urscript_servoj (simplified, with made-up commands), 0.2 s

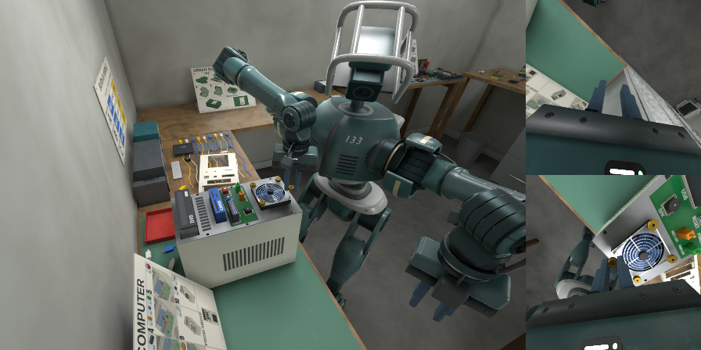R joints 132 15 -101 110 -51 79 47, 310 5 300, 0 0 -100, 65 -76 0, 15. L joints 128 70 -103 99 107 -111 38, 400 390 326, 0 0 -100, -14 99 0, 27. Torso joints 337. Base. Camera 754 350 759, -55 -57 -60, -73 68 2
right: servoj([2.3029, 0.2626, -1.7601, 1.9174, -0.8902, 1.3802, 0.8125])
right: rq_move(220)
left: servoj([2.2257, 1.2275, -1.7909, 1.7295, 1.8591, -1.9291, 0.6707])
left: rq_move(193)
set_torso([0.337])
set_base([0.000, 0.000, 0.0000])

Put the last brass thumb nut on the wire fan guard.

right: servoj([2.2602, 0.2700, -1.7372, 1.9221, -0.9300, 1.3986, 0.6569])
right: rq_move(237)
set_base([0.000, 0.000, -0.0004])
